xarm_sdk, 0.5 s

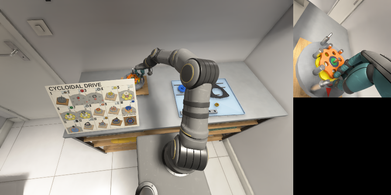R 567 140 116, 1 2 -100, 51 86 2, 3, tips 12 30 104, 19 44 104, 5 48 105. Base. Head -6 57. Camera 10 152 691, 55 -6 -83, -10 -99 0
arm.set_servo_cartesian([567.0, 140.0, 115.6, 178.6, 0.1, 149.5])
arm.set_gripper_position(35)
arm.move_thumb(12.2, 30.2, 104.2)
arm.move_index(19.3, 43.8, 104.5)
arm.move_middle(4.7, 48.4, 104.9)
base.move(0.0, 0.0, 0.0)
head.move(-5.9, 56.6)

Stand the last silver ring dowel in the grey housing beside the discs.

arm.set_servo_cartesian([567.0, 139.8, 105.3, 178.6, 0.1, 149.5])
arm.set_gripper_position(0)
arm.move_thumb(13.2, 38.2, 101.2)
arm.move_index(19.3, 40.8, 103.5)
arm.move_middle(4.7, 44.3, 103.0)
base.move(0.1, 0.2, 0.0)
